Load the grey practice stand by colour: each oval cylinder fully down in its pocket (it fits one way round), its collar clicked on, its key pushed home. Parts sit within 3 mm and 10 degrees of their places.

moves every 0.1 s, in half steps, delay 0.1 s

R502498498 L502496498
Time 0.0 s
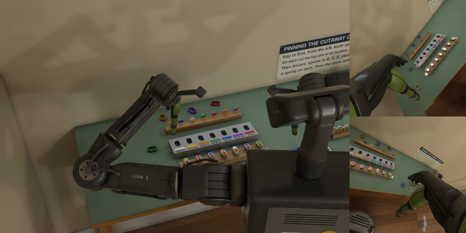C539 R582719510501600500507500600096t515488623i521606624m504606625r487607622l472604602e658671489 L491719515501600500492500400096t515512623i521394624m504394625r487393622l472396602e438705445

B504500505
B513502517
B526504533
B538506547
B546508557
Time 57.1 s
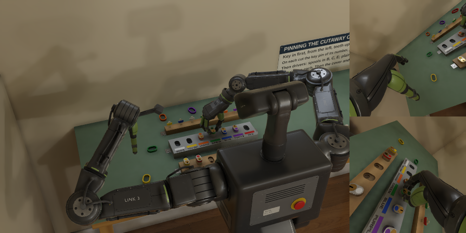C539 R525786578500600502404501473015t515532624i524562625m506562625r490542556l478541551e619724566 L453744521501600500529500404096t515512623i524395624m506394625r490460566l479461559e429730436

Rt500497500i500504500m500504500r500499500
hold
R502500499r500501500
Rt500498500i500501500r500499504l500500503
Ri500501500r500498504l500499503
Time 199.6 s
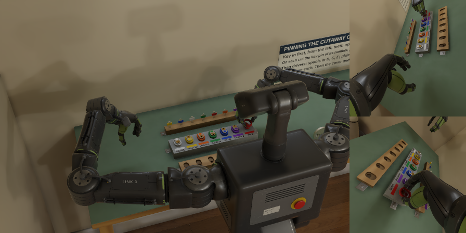C539 R561786590499600500405499467024t514526624i524565625m506565625r490542556l478542551e646735559 L448762545501600499439500421050t515485625i524421625m506420626r490460566l479461559e427730456

R500512500
R501514498
R501514498
R502508499
R502502499
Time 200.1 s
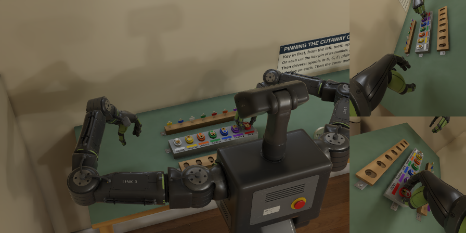C539 R561790590498600500406498466024t514526624i524565625m506565625r490542556l478542551e646737559 L448762546501600499439500421050t515485625i524421625m506420626r490460566l479461559e427730456

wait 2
Rt501510498i499495499m500494498r500501500
Rt500503499i500498499m500498499
Rt500499500i500501500m500501500r500499500
Rt500497500i500503500m500503500r500499500
Rt500495500i500505500m500505500
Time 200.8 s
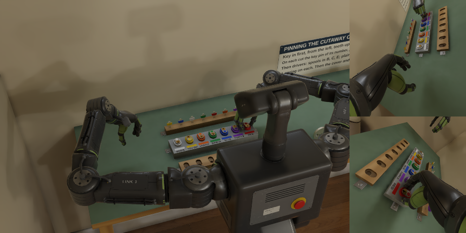C539 R561790590498600500406498466027t514524624i524566625m506566626r490542556l478542551e646737559 L448762545501600499439500421050t515485625i524421625m506420626r490460566l479461559e427730456

Rt501495500i500506500m500508500r500499504l500498504
Rt501499500i500504500m500508500r500499503l500499503
Rm500507500r500499507l501498506
R501496498m500506500l500500503
R501482498501504498500l500500503
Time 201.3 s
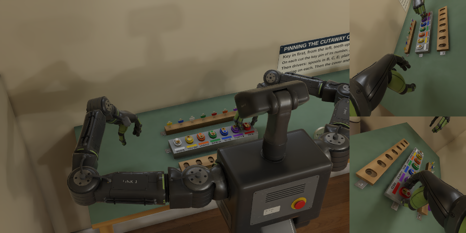C539 R561790590498600500406498466036t514521624i524572625m506573625r490540562l478540556e646737559 L448762546501600499439500421050t515485625i524421625m506420626r490460566l479461559e427730456

R501470498500508494500m500503501r500500502l500500502
R502476499m500499501r500500502
R501490496501502498500m500497500r500500502
Rl501500501
R502498501t501505500i500494500m500494500l501499501
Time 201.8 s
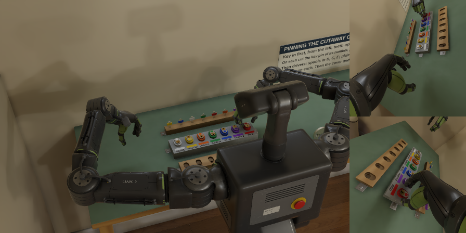C539 R561786589501600500405501470037t514521624i524572625m506574625r490540566l478540558e646735559 L448762545501600499439500421050t515485625i524421625m506420626r490460566l479461559e427730456

Rt501503500i500497500m500496500
Rt501505499i500497499m500498499r500500499l500500499
Rt500503500i500495500m500496500r499500500l500500501
Ri500496500m500496500r500500501l500500501
Rt500502501i500496501r500500501l500500501
